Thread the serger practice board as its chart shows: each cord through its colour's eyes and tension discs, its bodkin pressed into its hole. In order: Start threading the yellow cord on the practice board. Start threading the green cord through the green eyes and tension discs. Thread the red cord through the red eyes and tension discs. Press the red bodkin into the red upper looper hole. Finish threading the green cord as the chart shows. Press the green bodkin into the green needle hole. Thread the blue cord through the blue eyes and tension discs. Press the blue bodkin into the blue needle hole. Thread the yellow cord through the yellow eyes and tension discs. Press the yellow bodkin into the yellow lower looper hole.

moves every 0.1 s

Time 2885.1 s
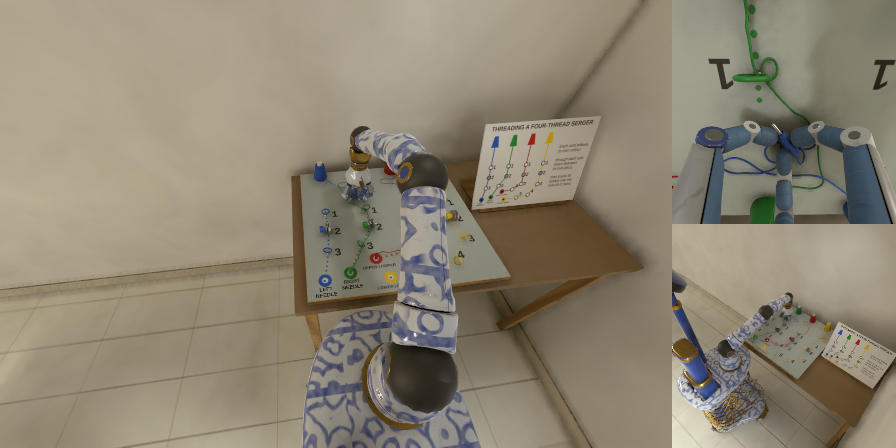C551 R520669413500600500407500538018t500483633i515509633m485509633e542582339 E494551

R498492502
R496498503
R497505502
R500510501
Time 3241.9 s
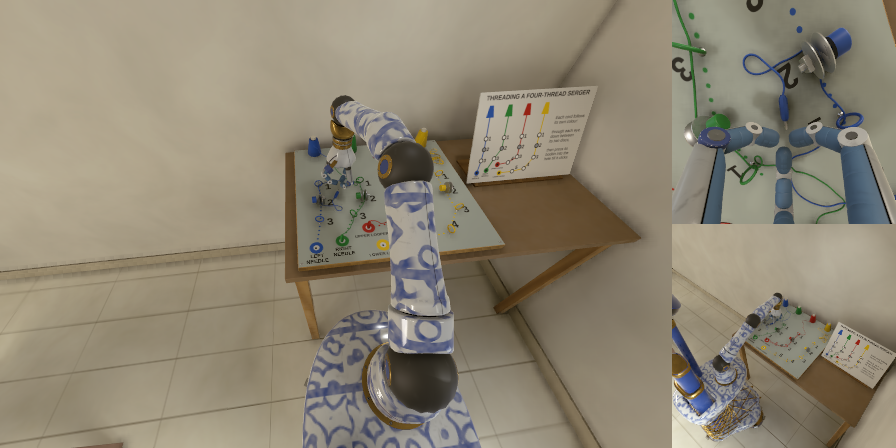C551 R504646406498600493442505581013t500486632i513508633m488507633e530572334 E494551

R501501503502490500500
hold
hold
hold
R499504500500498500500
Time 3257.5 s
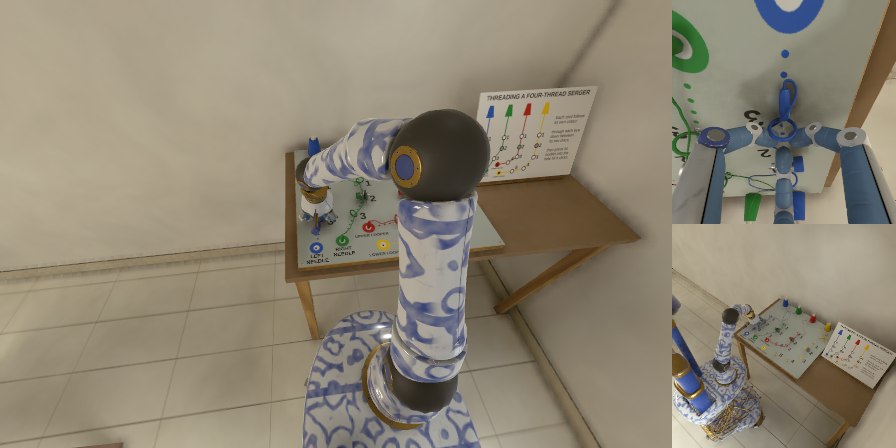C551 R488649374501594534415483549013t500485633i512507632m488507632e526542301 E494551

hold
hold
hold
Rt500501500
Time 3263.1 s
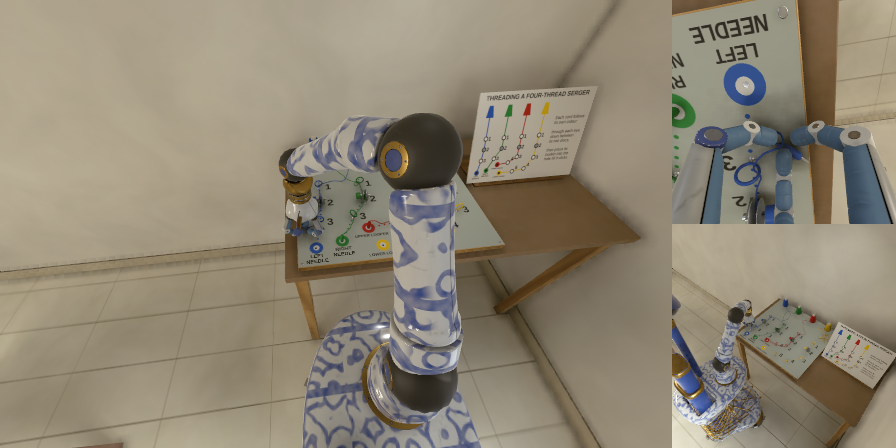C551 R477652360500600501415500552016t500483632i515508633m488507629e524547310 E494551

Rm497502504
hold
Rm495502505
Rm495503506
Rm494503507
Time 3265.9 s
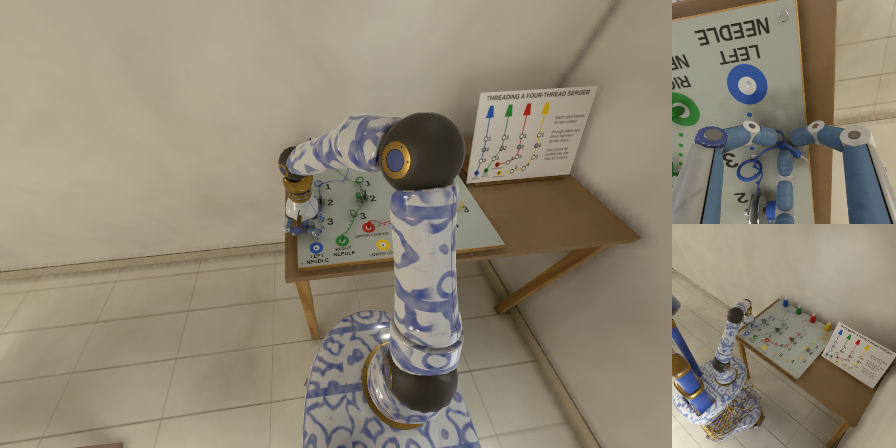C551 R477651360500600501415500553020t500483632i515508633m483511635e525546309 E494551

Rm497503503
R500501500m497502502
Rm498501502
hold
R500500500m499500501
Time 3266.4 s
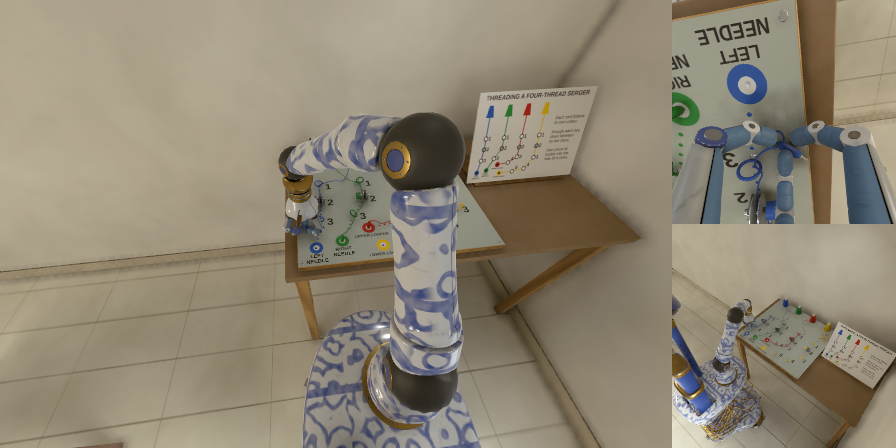C551 R477651360500600501415500552020t500483632i515508633m483511635e525547309 E494551

hold
Rm500499500
R500499499
Rm501498499
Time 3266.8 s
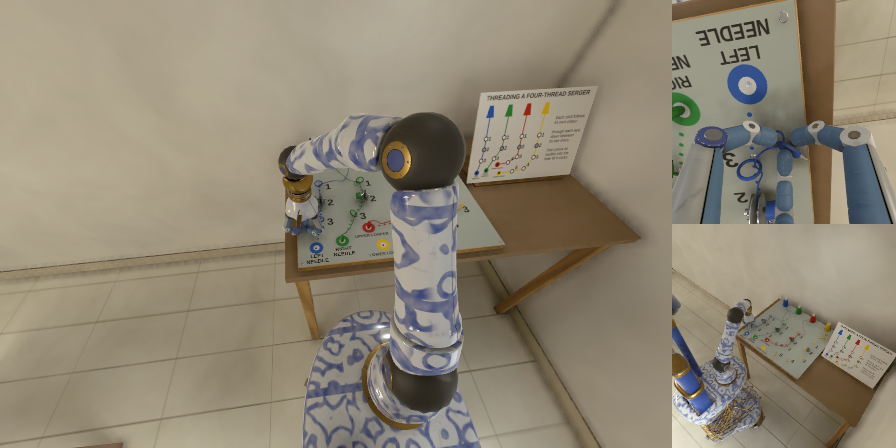C551 R477651360500600500415500552020t500483632i515508633m483511635e525546309 E494551

R500499500
Rm502498498
hold
R500499500t500498500i502501500m500500499
R500496500
R500493500
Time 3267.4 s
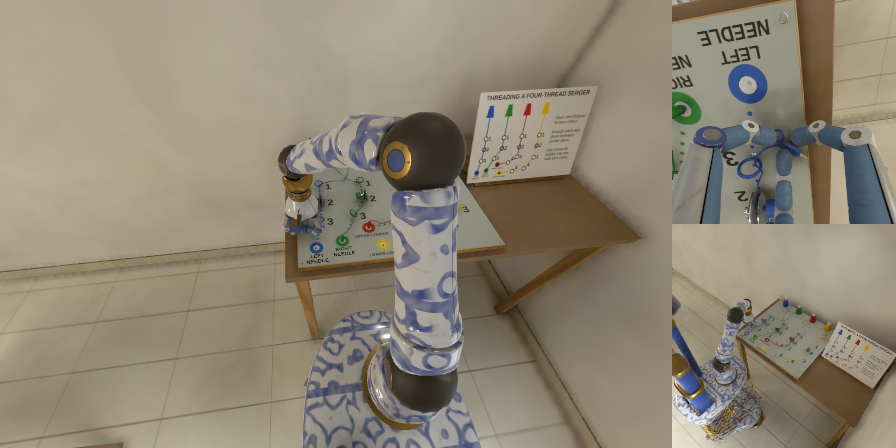C551 R477650360500600500415500552020t500482633i516509633m484509633e525546309 E494551

R500493500
R500493500
R500492500
R500493500
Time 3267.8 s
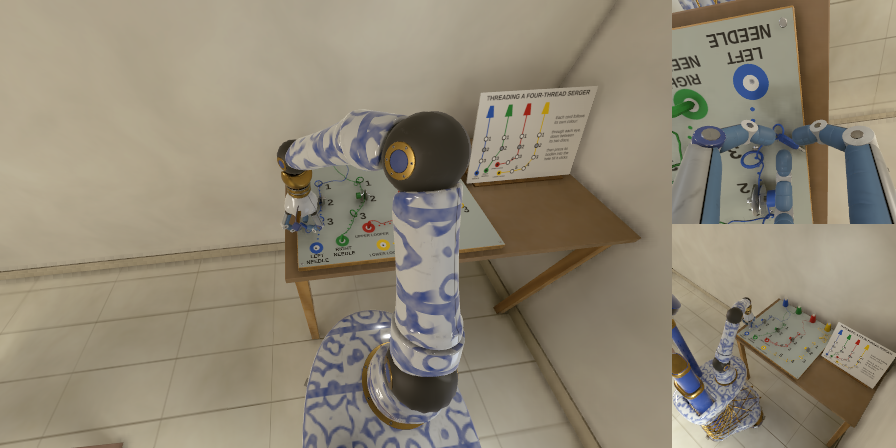C551 R477646360500600500415500552022t500481633i517509633m484509633e525545307 E494551

R500496500
hold
hold
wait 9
R501497500500507501500t500501500i499500500
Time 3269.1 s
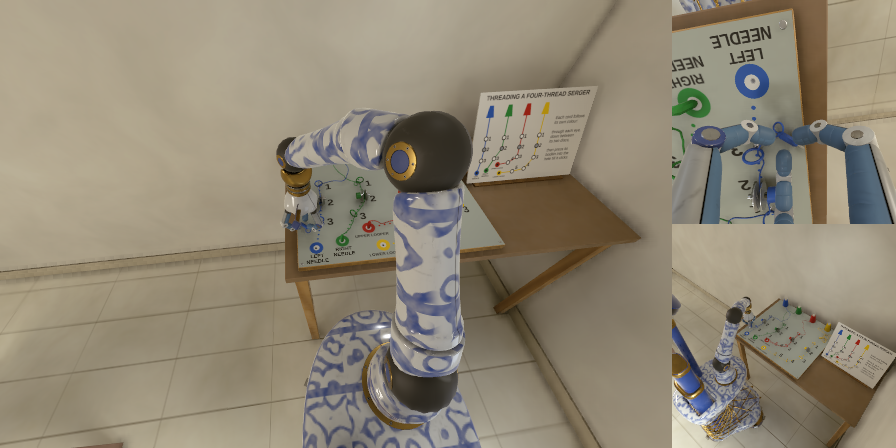C551 R477646360500600500415500552022t500481633i517509633m484509633e525545307 E494551

R501495500500515502500
R500496500501518503500
R499498500500518503500
R500498500500518503500
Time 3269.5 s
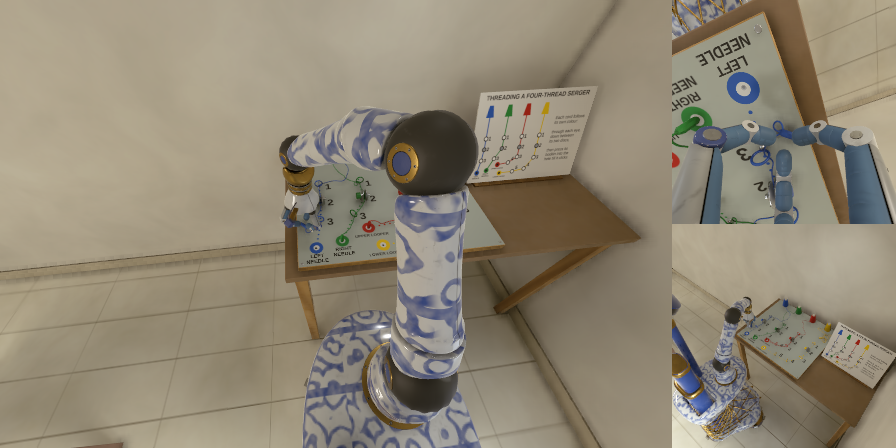C551 R477644360497600501430497572021t500482633i516509633m484509633e525544305 E494551

R500498500500518503500
R500499500500518504500
R500499501500518504500
R501498500499518503500
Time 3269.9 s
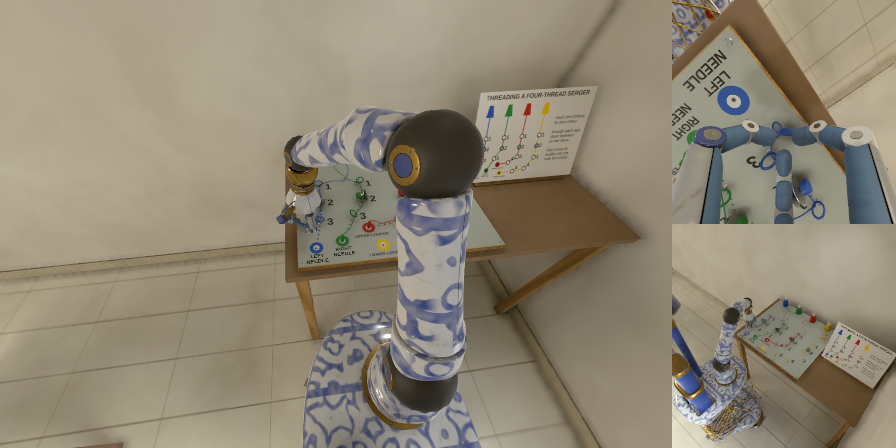C551 R477644361492600503453494588021t500482633i516509633m484509633e525542302 E494551

R501499500499518503500
R500499500499518504500
R500499500499518504500
R500499500498518503500
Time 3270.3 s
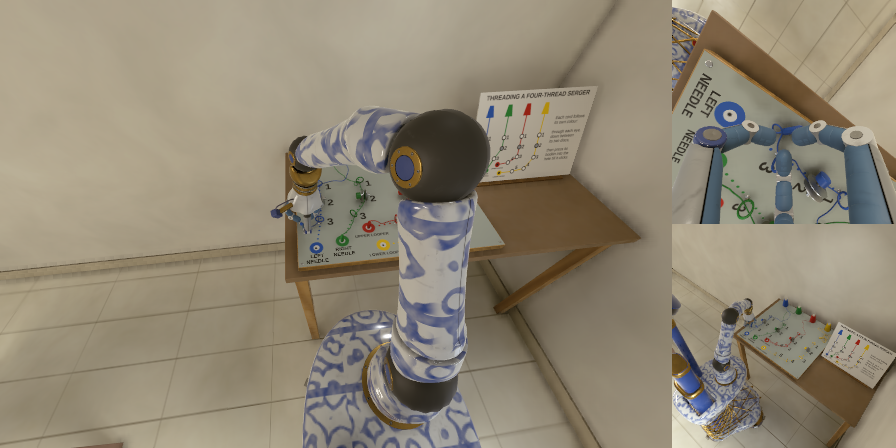C551 R477643361488599504480493598021t500482633i516509633m484509633e525541300 E494551

R500499500498517503500
R500499500498517504500
R500499500498518504500
R500499501498518504500
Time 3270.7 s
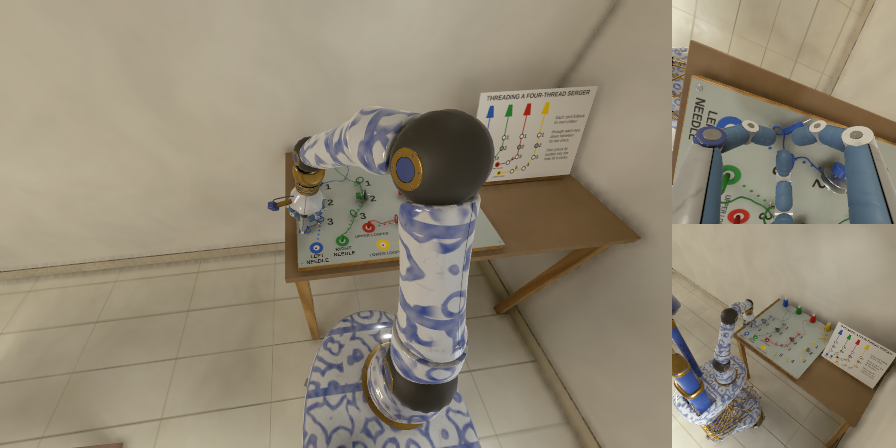C551 R477643361484599505507496600021t500482633i516509633m484509633e525541299 E494551

R500499500498518504500
R501499500498518504500
R501499500497517504500
R500499500497517504500
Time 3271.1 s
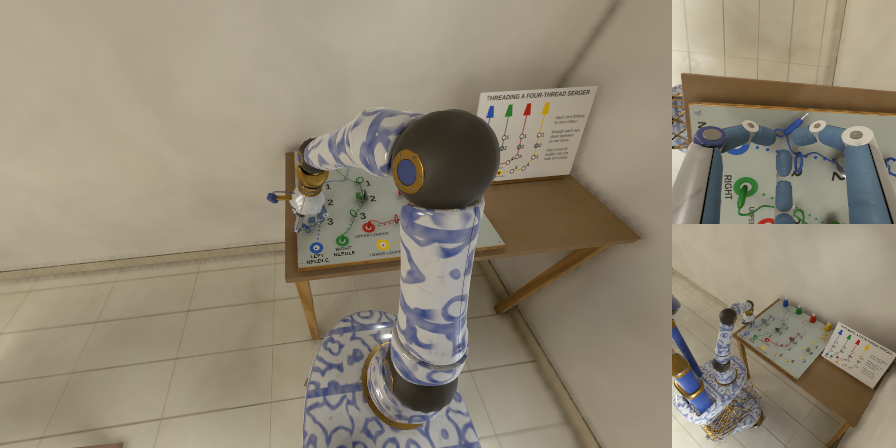C551 R477642361480598507534501594021t500482633i516509633m484509633e526540297 E494551

R500499501497517504500
R500499500497517504500
R500500500496518505500
R500500500496517505500
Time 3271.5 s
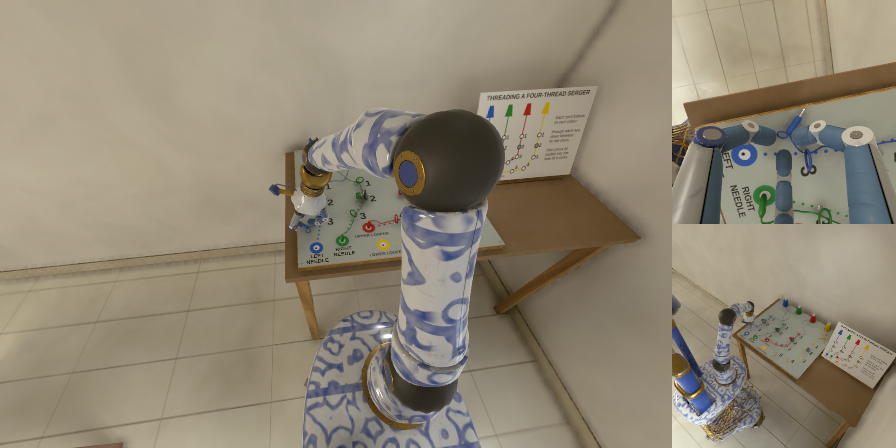C551 R477642361475597508557508581021t500482633i516509633m484509633e526539296 E494551

R500499501496517504500
R500499500496517504500
R500500500496517505500
R501500500496517505500
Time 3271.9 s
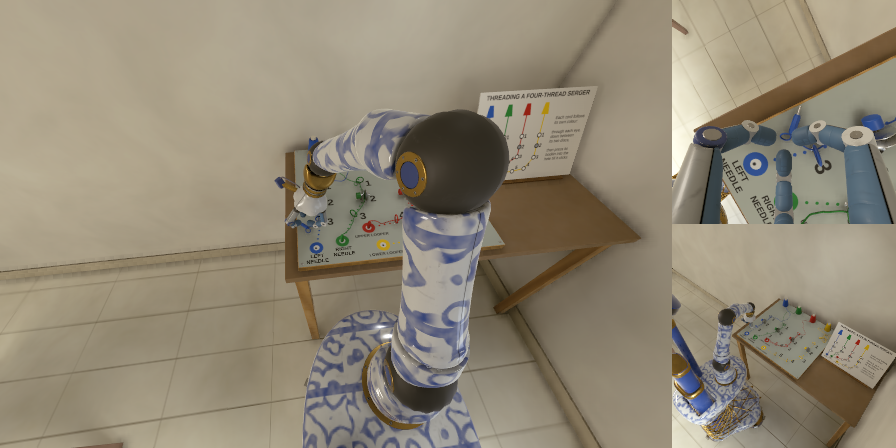C551 R476642361471595509576517563021t500482633i516509633m484509633e526539295 E494551

R500499500496517504500
R500499500495517504500
R500499500495517505500
R501499501495517505500
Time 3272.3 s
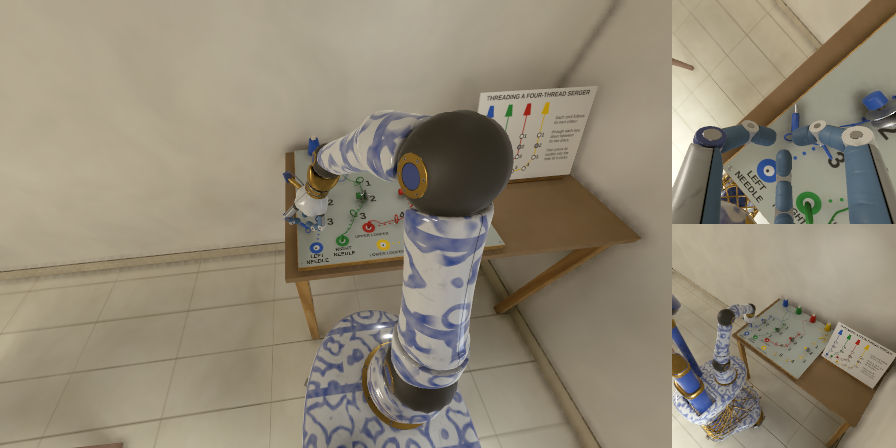C551 R476642361467594511588526540021t500482633i516509633m484509633e526538293 E494551

R500500501495517505500
R500500500495517505500
R500499500494516505500
R500499500494516505500e505500500
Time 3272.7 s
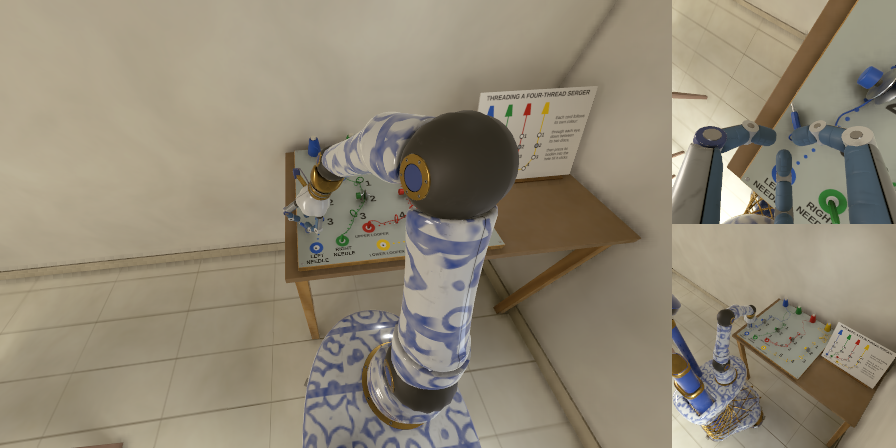C551 R476641361463592512593535514021t500482633i516509633m484509633e526538293 E494551

R500500500494517505500
R501500500494517505500
R500500500494516506500
R500500500494516506500
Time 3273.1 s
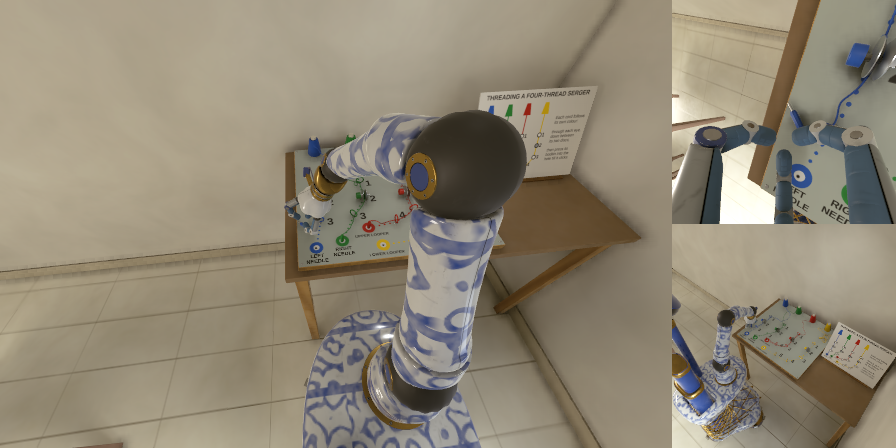C551 R476641361459590514589543487021t500482633i516509633m484509633e528538292 E494551

R500499500494515505500
R500499501496509503500
hold
R500500500
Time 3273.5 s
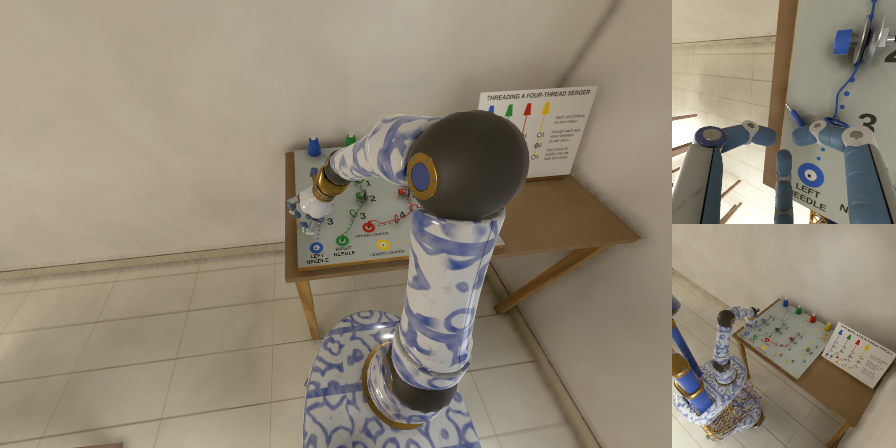C551 R476641362457589514584546471021t500482633i516509633m484509633e528538292 E494551

hold
hold
R498504503
R495508506
R494511507
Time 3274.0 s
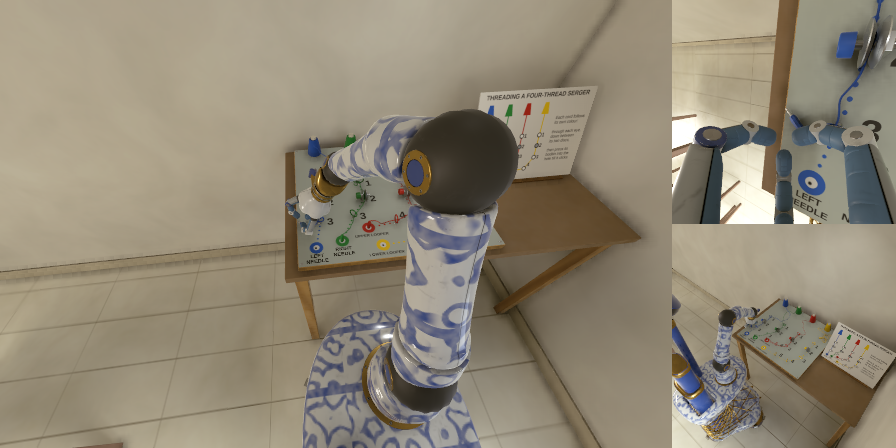C551 R475644363457589514584546471021t500482633i516509633m484509633e528538294 E494551

R494513507
R495514506
R497514505
R500512502
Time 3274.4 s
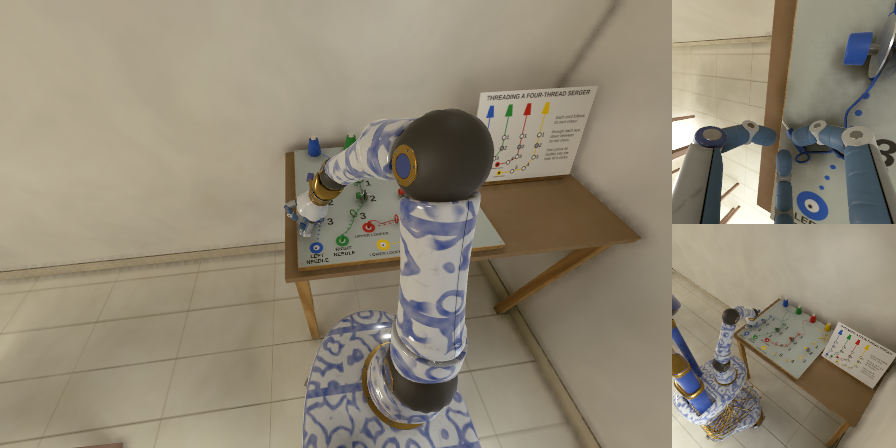C551 R473650366457589514584546472021t500482633i516509633m484509633e526541300 E494551

R501510500500500500500
R501507500
R501506500
hold
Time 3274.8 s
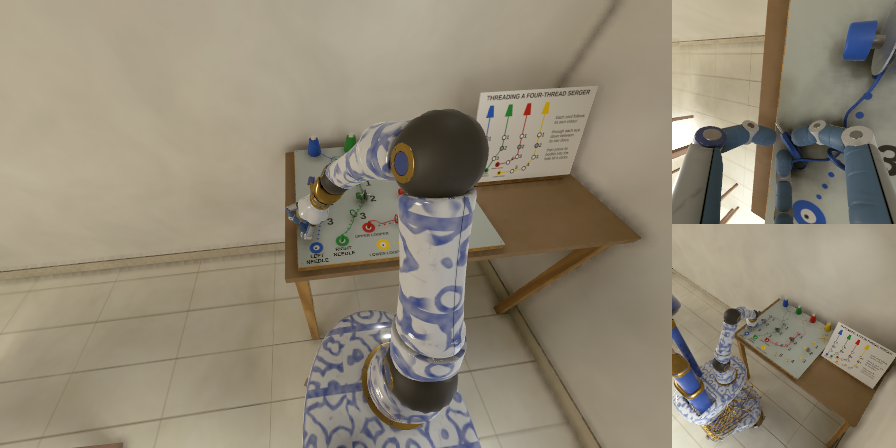C551 R473653366457589514584546472020t500482633i516508632m484508632e527542303 E494551

hold
Rm500501500
hold
Rm501501501
hold
Rm501502501
R500500500i500502501
R500499500t500503500i498500501m503500501
Rt500505500i496498500m504498500
Rt500505500i496497500m504497500
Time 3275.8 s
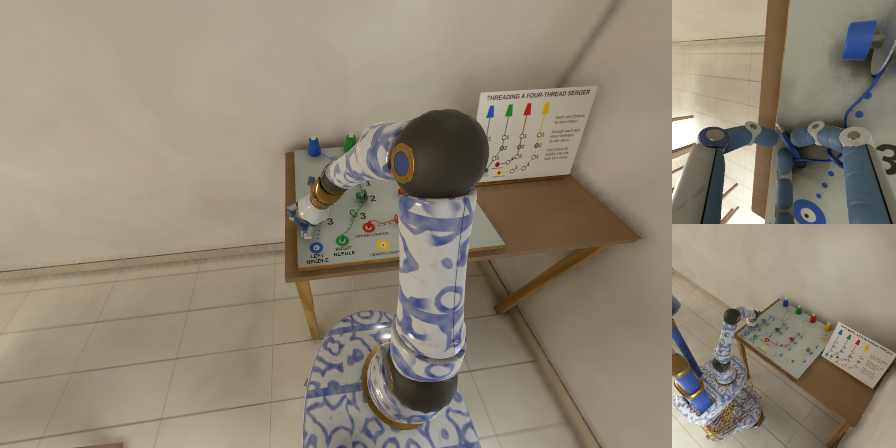C551 R473653366457589514584545472014t500485633i513508633m487508633e527542302 E494551

Rt500501500i498499499m502498499
Rt500500499i498499498m502499498
Rt500501499i497499498m503499498
Rm503499499
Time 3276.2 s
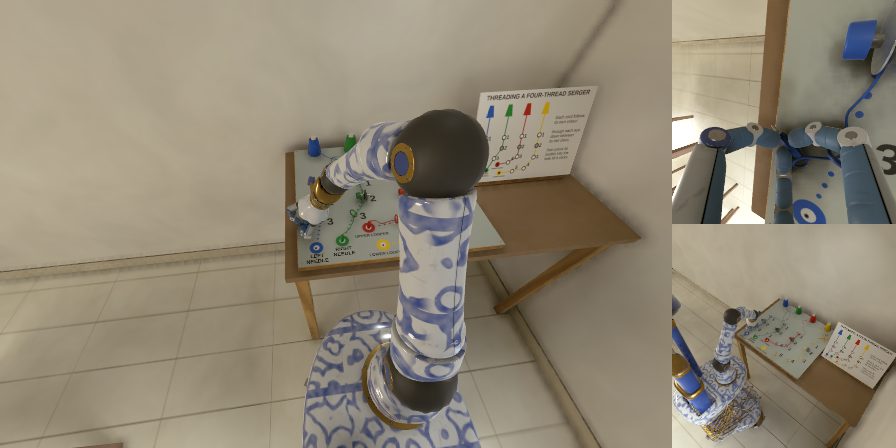C551 R473653366457589514584545472011t500487632i512507632m489506632e527542302 E494551

hold
hold
hold
R499497500
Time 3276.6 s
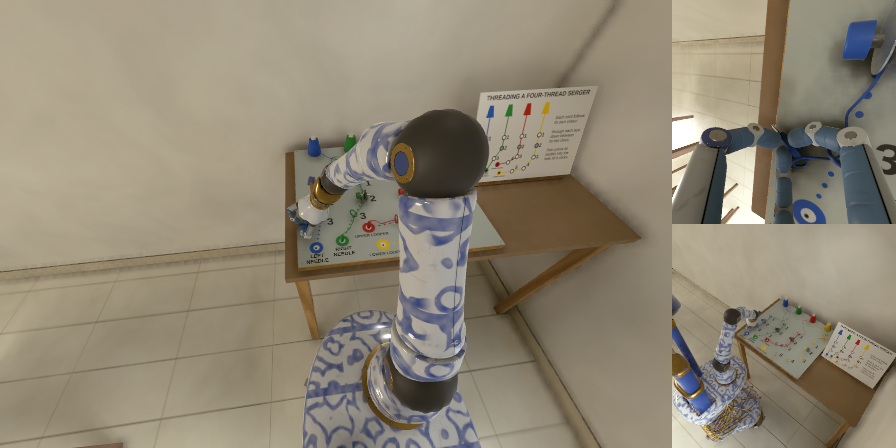C551 R473652366457589514584545472010t500487632i512507632m489506632e527542302 E494551

R497495500
R496493499
R497492499
R497491499
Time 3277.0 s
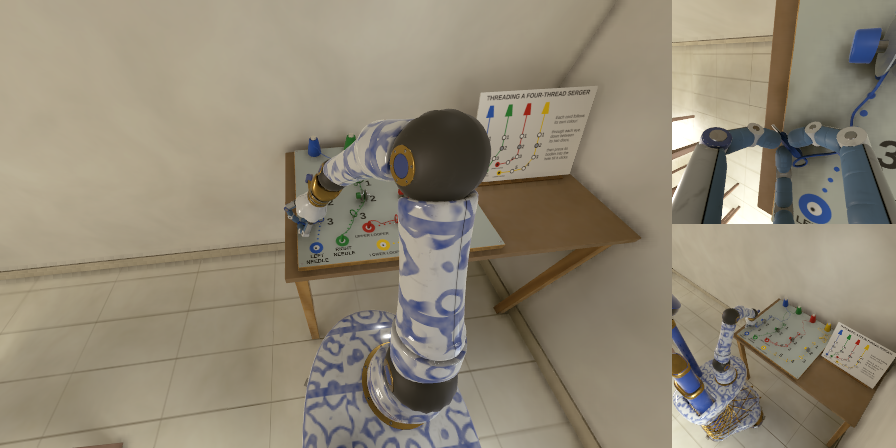C551 R472649365457589514584545472010t500487632i512507632m489506632e526541301 E494551

R496490499
R496490498
R497490498
R498492498
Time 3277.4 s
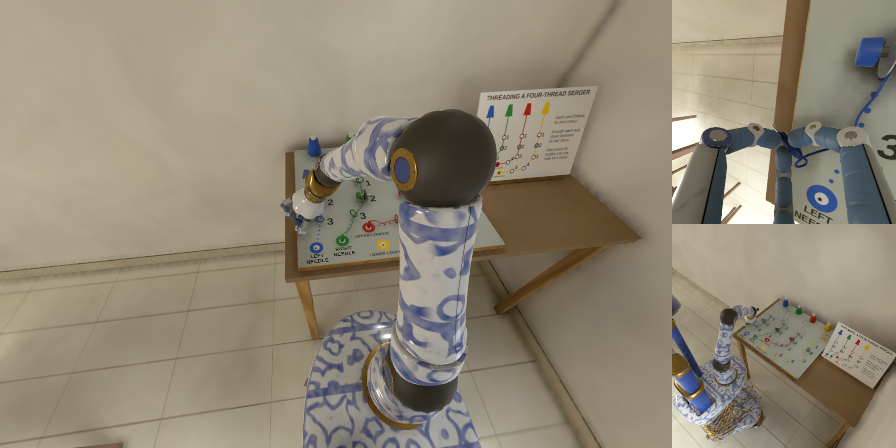C551 R470645365457589514584546472010t500487632i512507632m489506632e525540298 E494551

R498494498
hold
hold
hold
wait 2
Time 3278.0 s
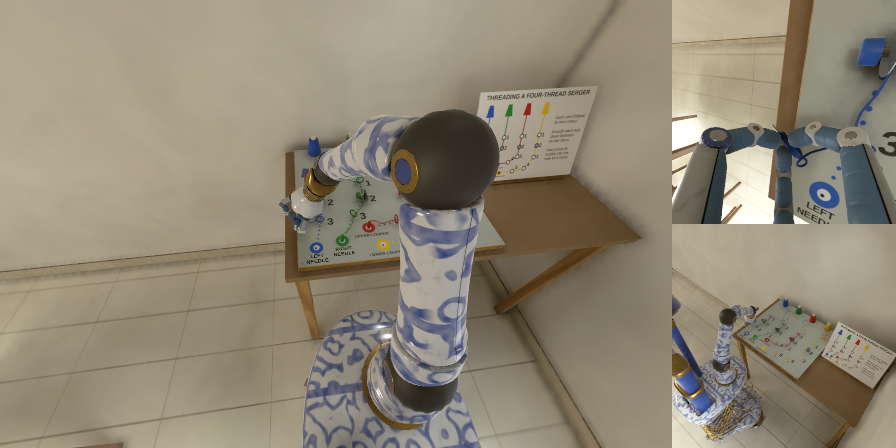C551 R470644364457589514584545472010t500487632i512507632m489506632e525540297 E494551

R502496497500499499500
R505494494500498498500
R508495491501496494500
R510498489502494488500
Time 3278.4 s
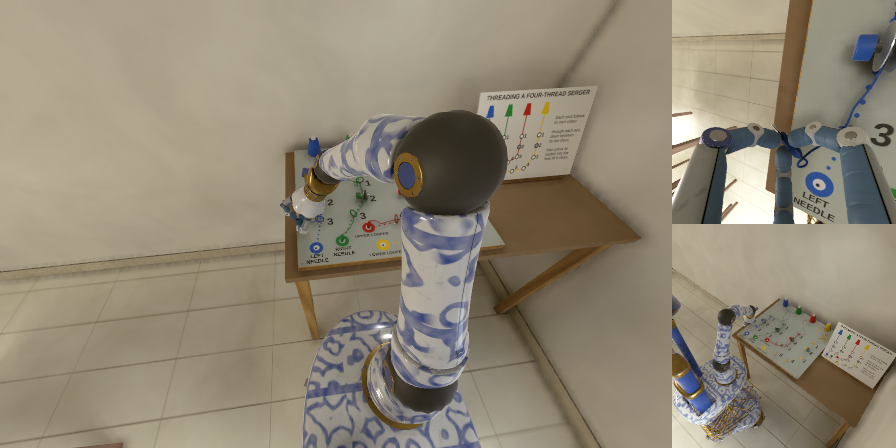C551 R472642362460591513587542475010t500487632i512506632m489506632e525538294 E494551

R509500488502492485500
R509501489502491485500
R509502490501491485500
R508502489501491485500
